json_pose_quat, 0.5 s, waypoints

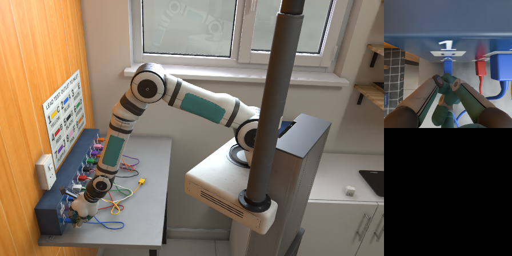R 566 379 35, 43 32 -84, -19 -88 -43, 12, tips 0 24 108, -23 9 81, 3 8 138, 4 -8 128, -9 0 138. Base. Camera -286 824 944, 51 -71 -48, -80 -60 5
{"arm": {"position": [0.566, 0.379, 0.035], "rotation": [0.199, -0.950, 0.139, -0.196], "gripper": 0.012, "thumb": [0.000, 0.024, 0.108], "index": [-0.023, 0.009, 0.081], "middle": [0.003, 0.008, 0.138], "ring": [0.004, -0.008, 0.128], "little": [-0.009, 0.000, 0.138]}, "base": [0.000, 0.000, 0.000]}

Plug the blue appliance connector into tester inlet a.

{"arm": {"position": [0.565, 0.377, 0.036], "rotation": [0.200, -0.950, 0.139, -0.197], "gripper": 0.024, "thumb": [0.000, 0.028, 0.100], "index": [-0.020, 0.007, 0.094], "middle": [0.014, 0.020, 0.147], "ring": [0.009, -0.012, 0.122], "little": [-0.023, -0.008, 0.147]}}
